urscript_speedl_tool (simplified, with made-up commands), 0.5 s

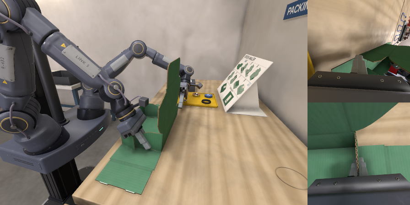R -30 336 421, 50 85 -15, -29 0 -96, 2. L 136 325 721, -25 66 -71, -21 -76 -62, 0. Base. Camera 359, -1 38 92, 100 2 0

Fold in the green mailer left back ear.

right: speedl(in_tool([0.000, 0.000, 0.000, 0.00, 0.00, 0.00]), a=5)
right: rq_move(255)
left: speedl(in_tool([-0.080, 0.066, 0.079, 0.03, 0.09, 0.00]), a=5)
left: rq_move(255)
set_base([0.000, 0.000, 0.000])
